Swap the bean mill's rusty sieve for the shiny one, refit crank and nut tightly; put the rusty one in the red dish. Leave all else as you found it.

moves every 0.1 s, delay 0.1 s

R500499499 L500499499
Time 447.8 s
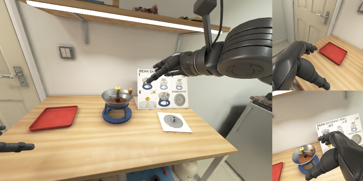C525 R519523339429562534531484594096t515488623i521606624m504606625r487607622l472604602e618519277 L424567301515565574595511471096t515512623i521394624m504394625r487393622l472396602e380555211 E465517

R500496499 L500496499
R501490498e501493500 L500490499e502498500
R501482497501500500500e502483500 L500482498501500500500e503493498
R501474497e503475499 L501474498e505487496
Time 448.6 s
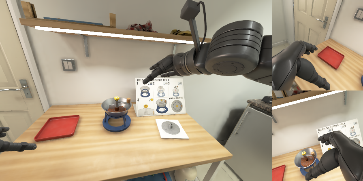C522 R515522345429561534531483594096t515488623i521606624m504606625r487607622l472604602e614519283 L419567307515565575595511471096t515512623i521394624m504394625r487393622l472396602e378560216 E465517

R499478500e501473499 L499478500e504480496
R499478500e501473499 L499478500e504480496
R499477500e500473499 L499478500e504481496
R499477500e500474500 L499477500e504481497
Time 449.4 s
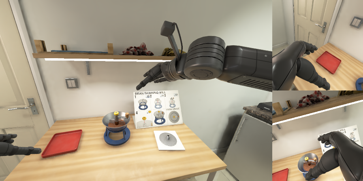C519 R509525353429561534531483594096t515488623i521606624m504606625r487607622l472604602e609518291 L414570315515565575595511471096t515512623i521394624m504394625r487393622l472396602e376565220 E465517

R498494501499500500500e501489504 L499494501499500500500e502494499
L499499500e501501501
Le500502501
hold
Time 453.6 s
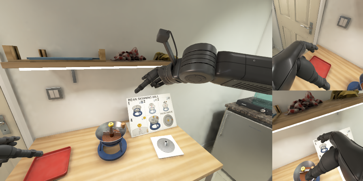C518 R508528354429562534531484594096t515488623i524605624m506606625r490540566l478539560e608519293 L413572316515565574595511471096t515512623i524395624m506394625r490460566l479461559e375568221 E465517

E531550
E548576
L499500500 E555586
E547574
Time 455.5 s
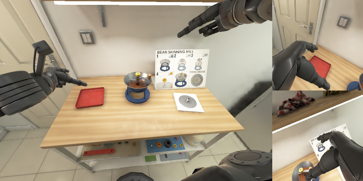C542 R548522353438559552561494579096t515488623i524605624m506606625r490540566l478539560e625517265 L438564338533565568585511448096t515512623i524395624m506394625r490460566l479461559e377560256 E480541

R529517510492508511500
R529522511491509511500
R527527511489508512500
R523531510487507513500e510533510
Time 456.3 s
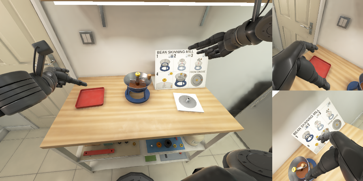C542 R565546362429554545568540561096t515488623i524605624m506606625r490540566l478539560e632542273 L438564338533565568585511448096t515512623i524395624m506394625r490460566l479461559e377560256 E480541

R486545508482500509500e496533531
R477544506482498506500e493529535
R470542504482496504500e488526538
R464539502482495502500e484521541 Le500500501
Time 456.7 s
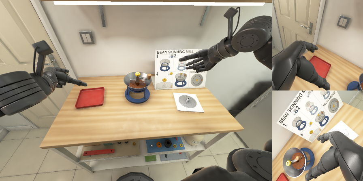C542 R557563363423555531563559551096t515488623i524605624m506606625r490540566l478539560e629553285 L438564338533565568585511448096t515512623i524395624m506394625r490460566l479461559e377560256 E480541

R460536500482494499500e480516543
R458530498484493495500e477507543
R459528495485492492500e475500541
R462523493487492489500e474493538
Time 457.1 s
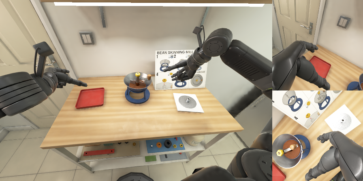C542 R542577362424564510561567542096t515488623i524605624m506606625r490540566l478539560e620558301 L438565338533565568585511448096t515512623i524395624m506394625r490460566l479461559e377560256 E480541

R465519492489492487500e472488536
R470515491491493484500e470482534
R476511492493494483500e469478529 Le500500500
R482507493495496481500e469474525
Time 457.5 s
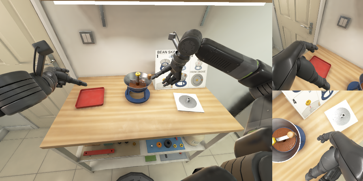C542 R531584358438578494570559540096t515488623i524605624m506606625r490540566l478539560e609551314 L438564338533565568585511448096t515512623i524395624m506394625r490460566l479461559e378560256 E480541

R488503494496497480500e470471521
R494499496498498480500e472469516
R499496498500499480500e473468512
R503493499501501480500e475467508
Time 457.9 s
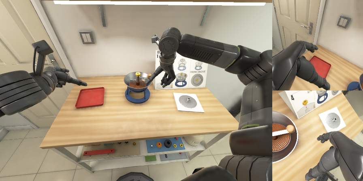C542 R529585357461591490582540540096t515488623i524605624m506606625r490540566l478539560e598539321 L438564338533565568585511448096t515512623i524395624m506394625r490460566l479461559e378560256 E480541

R506490500502502481500e476468505
R508488501503503482500e479470502
R509487501504503484500e482472499
R510487501504503486500e484476498
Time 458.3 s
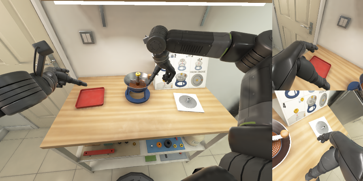C542 R533581358483598494591518538096t515488623i524605624m506606625r490540566l478539560e590527322 L438565338533565568585511448096t515512623i524395624m506394625r490460566l479461559e378560256 E480541

R510487501503503488500e487479497
R509488501503503490500e488484498
R507490501503503492500e491487498
R505492500502502494500e494491498
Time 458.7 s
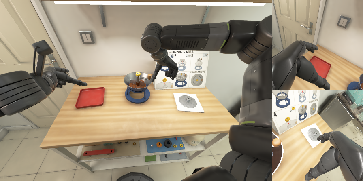C542 R537577359497600499594503535096t515488623i524605624m506606625r490540566l478539560e586521321 L438564338533565568585511448096t515512623i524395624m506394625r490460566l479461559e378560256 E480541

Re496493498
hold
hold
hold
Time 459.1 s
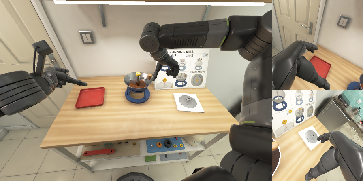C542 R538576359500600500594500534096t515488623i524605624m506606625r490540566l478539560e585519320 L438564338533565568585511448096t515512623i524395624m506394625r490460566l479461559e378560256 E480541

hold
hold
R501498498
hold
R500497498
R500498498
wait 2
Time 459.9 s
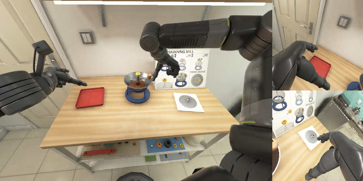C542 R538576359500600500594500534096t515488623i524605624m506606625r490540566l478539560e585519320 L438564338533565568585511448096t515512623i524395624m506394625r490460566l479461559e378560256 E480541

hold
L501500499499500499500
L503502499498501498500
L506504498497502496500e500499500
L508507498496503493500e499499498
L510508497495503491500e500499499
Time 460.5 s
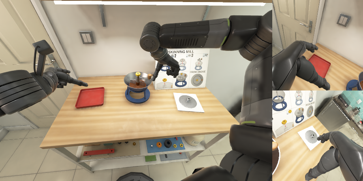C542 R538576359500600500594500534096t515488623i524605624m506606625r490540566l478539560e585519320 L440566338537566565584506446096t515512623i524395624m506394625r490460566l479461559e378560256 E480541

L513510496494503489500e499501499
L516511495492504487500e499499499
L518512494491504485500e501499500
L520512493489504483500e499499499
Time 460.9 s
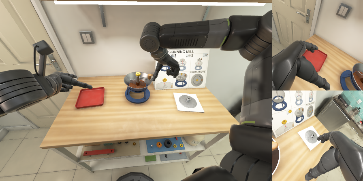C542 R538576359500600500594500534096t515488623i524605624m506606625r490540566l478539560e585519320 L445570337550565557581488443096t515512623i524395624m506394625r490460566l479461559e378559255 E480541

L523512491488504480500e501499500
L525510490487503478500e499499499
L526508488485502475500e499499499
L528505487483502473500e499499499
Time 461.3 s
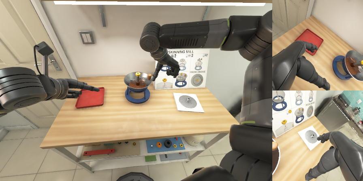C542 R538576359500600500594500534096t515488623i524605624m506606625r490540566l478539560e585519320 L455575333569557545571458444096t515512623i524395624m506394625r490460566l479461559e378559255 E480541

L528502486482501471500e499499498
L529496485481499469500e499498498
L528493485479497467500e499499498
L527487487477496466500e499500499
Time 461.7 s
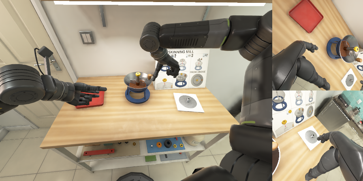C542 R538576359500600500594500534096t515488623i524605624m506606625r490540566l478539560e585519320 L467575328587534534547422459096t515512623i524395624m506394625r490460566l479461559e377559255 E480541

L525481489475495464500e499501499
L522475492474493463500e499499498
L519471495472491461500e499500498
L514467500470490461500e499499498
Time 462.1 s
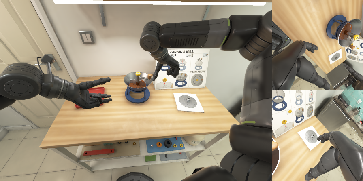C542 R538576359500600500594500534096t515488623i524605624m506606625r490540566l478539560e585519320 L477566325593501536505400491096t515512623i524395624m506394625r490460566l479461559e377558254 E480541

L509464505468488460500e499499498
L502461511467487460500e499499498
L496463517466486460500e499500498
L489465522464486459500e499502498
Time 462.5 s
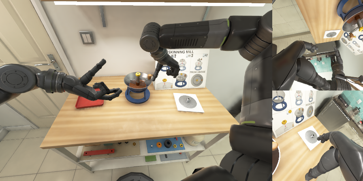C542 R538576359500600500594500534096t515488623i524605624m506606625r490540566l478539560e585519320 L479551328578474557452417528096t515512623i524395624m506394625r490460566l479461559e377558254 E480541

L483467527463485459500e499501498
L478473530463485460500e500502500
L473478533462484461500e500501500
L468484535461484460500e499501498
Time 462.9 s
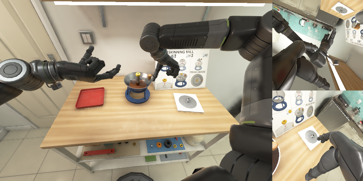C542 R538576359500600500594500534096t515488623i524605624m506606625r490540566l478539560e585519320 L471539341548474584413474542096t515512623i524395624m506394625r490460566l479461559e376558254 E480541

L465491535462484461500e499500498
L463500534461484462500
L462507532461485462500
L462512529462485463500
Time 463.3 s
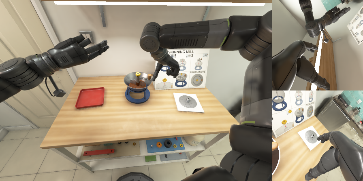C542 R538576359500600500594500534096t515488623i524605624m506606625r490540566l478539560e585519320 L456539355522505597410539519096t515512623i524395624m506394625r490460566l479461559e376557253 E480541

L463518525462485464500
L467522520463486466500e499500498
L470526516465486467500e500502500
L474530511465487468500e500503500
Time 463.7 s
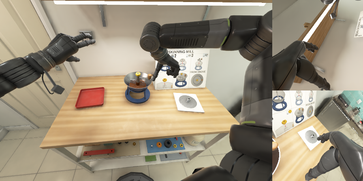C542 R538576359500600500594500534096t515488623i524605624m506606625r490540566l478539560e585519320 L442548364516544588440575473096t515512623i524395624m506394625r490460566l479461559e376557252 E480541

L477530507467488469500
L481529503468489471500
L484529499469489473500
L488526496470490474500
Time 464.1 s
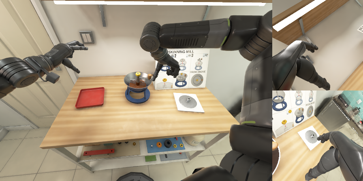C542 R538576359500600500594500534096t515488623i524605624m506606625r490540566l478539560e585519320 L434561366528570566479571433096t515512623i524395624m506394625r490460566l479461559e376556252 E480541

L491524493473491476500
L494522492474492478500
R500499499 L497520491476492480500
L499517490478493482500
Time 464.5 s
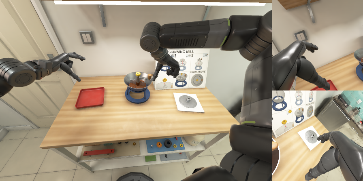C542 R538576359500600500594500534096t515488623i524605624m506606625r490540566l478539560e585519320 L431571363546578542508544411096t515512623i524395624m506394625r490460566l479461559e376557252 E480541

L500514489481495484500
L500511490483496486500
L501509491485496488500e500498500
L502506492487497490500e500496500
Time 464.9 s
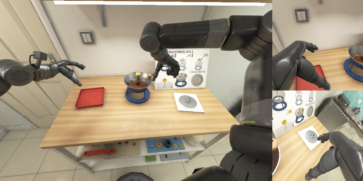C542 R538576359500600500594500534096t515488623i524605624m506606625r490540566l478539560e585519320 L432577359560575527521517404096t515512623i524395624m506394625r490460566l479461559e376557251 E480541

L502504492490498492500
L502503494492498494500
L501502495495498496500
L501501497497499498500
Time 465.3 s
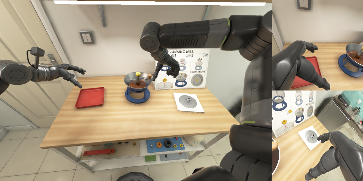C542 R538576359500600500594500534096t515488623i524605624m506606625r490540566l478539560e585519320 L433579356567571519526502403096t515512623i524395624m506394625r490460566l479461559e375557251 E480541

hold
hold
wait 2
L500498499
L500497498
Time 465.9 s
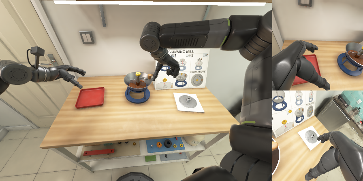C542 R538576359500600500594500534096t515488623i524605624m506606625r490540566l478539560e585519320 L433579356568571518526500403096t515512623i524395624m506394625r490460566l479461559e375557251 E480541

hold
hold
hold
R497499502501500500500t500503501i500494501m500497500 L504499502t500497501i500506501m500503500
R493499507501500501500t500509501i500488501m500491500e491494501 L508499506t500492501i500512501m500509500
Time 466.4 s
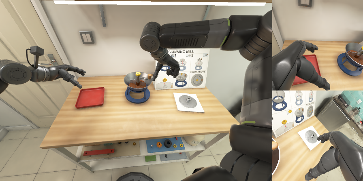C542 R538576359500600500594500534096t515488623i524605624m506606625r490540566l478539560e585519320 L433579356568571518526500403096t515512623i524395624m506394625r490460566l479461559e376556251 E480541

R485498515501500502500t500512501i500486501m500488500e482490502 L515499513t500488501i500514501m500512500
R478497522501500502500t500511500i500488500m500488500e474492506 L520499520t500488500i500512500m500512500
R470497529t500511500i500489500m500488500e464497511 L528499527t500489500i500511500m500512500
R464497535501500501500t500513500i500489500m500488500 L532498531t500488500i500511500m500512500
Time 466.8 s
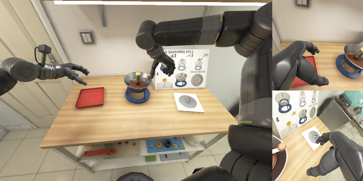C542 R531575366498600501594502534075t515501624i524588626m506593625r490540566l478539560e575516322 L439579362568571518526500403074t515499624i524412626m506408625r490460566l479461559e380556260 E480541

R461497537501500500500t500514500i500489500m500488500 L531499529t500486500i500511500m500512500
R460498537502500499500t500512500i500488500m500488500 L527499524t500488500i500505500m500512500
R462500534501500499500t500510500i500495500m500489500 L519499517t500496500i500505500m500505500
R466503530501500499500t500503500i500495500m500495500 L512498510t500497500m500505500
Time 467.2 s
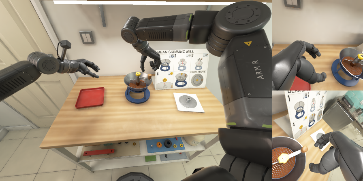C542 R516575380499600501594501534044t515516624i524574626m506577625r490540566l478539560e555519327 L450579373568571518526500403046t515484624i524423626m506423625r490460566l479461559e389555270 E480541

R474506524500500499500t500502500m500496500 L505498504t500497500
R481508517500500499500t500499500i500499500m500499500 Lt501489499i499506499m500507499r500499499l500500499e502497502
R490507510t501511498i499494498m500493498r500500498l501500499 Lt500499500i500501500m501500500r500499500l500500501
R496505504t500502500i500500499m500499500r500500499l501500500 Lt500501500i500499500l500500501
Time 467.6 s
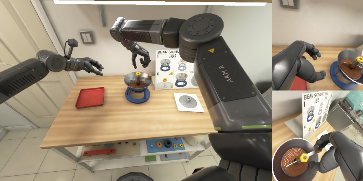C542 R506578389500600500594500534038t515519624i524571626m506572625r490540566l478539560e542525329 L452579375568571518526500403035t516478624i523428625m506428625r490460566l479461559e390555272 E480541

Rt500507499i500497499m500497499l501500499
R501500499500500500500t499497501i500503501m500503501r500500501l500499500 Lm500499500
Ri500502501
Rm500502501l500500501
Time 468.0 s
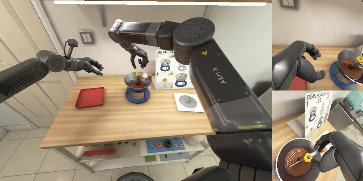C542 R506579390500600500594500534031t515524624i524570625m506570625r490540566l479539559e541526329 L452579375568571518526500403040t515481624i524426625m507425625r490459566l479461560e390555272 E480541

Rt500499500
R501501498
R501503498
R501507499e499502500
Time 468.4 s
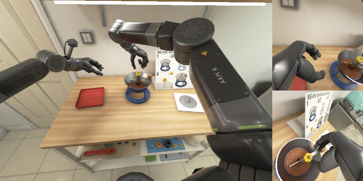C542 R506579389500600500594500534034t515522624i524571625m506571626r490540566l479539560e542526329 L452579375568571518526500403040t515481624i524426625m507425625r490459566l479461560e390555272 E480541

R501513499e497504502
R500517499
R500520498
R500518499t500501500i500499500m500499500
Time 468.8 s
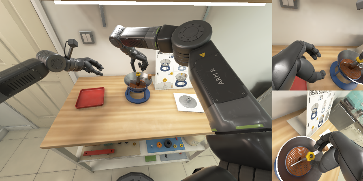C542 R506586389500600500594500534034t515522624i524571625m506571626r490540566l479539560e542528330 L452579375568571518526500403040t515481624i524426625m507425625r490459566l479461560e390555272 E480541

R501515499
R501510499
R501506498
R500503498
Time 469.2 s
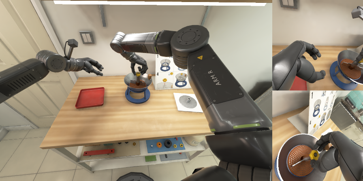C542 R506591389500600500594500534032t515523624i524570625m506571625r490540566l479539560e542531331 L452579375568571518526500403040t515481624i524426625m507425625r490459566l479461560e390555272 E480541

hold
hold
Rt500505500i500495500m500495500
hold
Ri500495500m500495500
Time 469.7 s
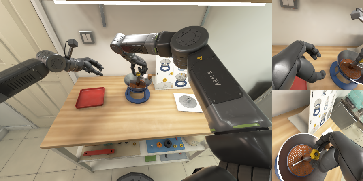C542 R506591389500600500594500534028t515525624i524568626m506568626r490540566l479539560e542531331 L452579375568571518526500403040t515481624i524426625m507425625r490459566l479461560e390555272 E480541

Rt500499500i500499500m500495500
Rm500494500
Rt500506499i500496499m500498499l500500499
Rt501518495i499491497m500494496r500500497l500500498
Rt502527491i498487496m500490494l501500497
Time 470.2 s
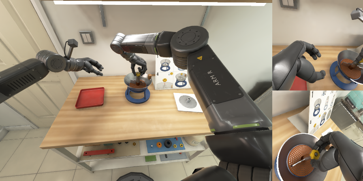C542 R506591389500600500594500534024t515526625i524566626m506564626r490540566l478539560e542531331 L452579375568571518526500403040t515481624i524426625m507425625r490459566l479461560e390555272 E480541

R500499499500488500500t502522493i498490497m500491496r500500497
R501498499500466500500i498489497r500500497l501501497e529486498
R501498500500448500500t502522493i499488496m499490496r500500497
R501498500500440500500t500524492i499486496m499489496r500500497l500500498
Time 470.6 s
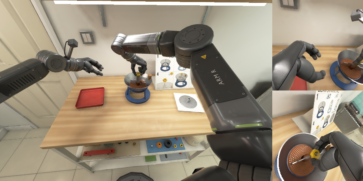C542 R506591389500600500582500558021t518528624i523565625m506563625r490540562l479540556e552527330 L452579375568571518526500403040t515481624i524426625m507425625r490459566l479461560e390555272 E480541

R501498500500438500500t496526491i498486496m500489496r500500497l500500498e558495494
R500498500500437501500t492526490l500500498
R499498499500439501500t489526490m501492496r500501497l500501498e553508492
R499498499500442500500t489526490l500501498 L500500499
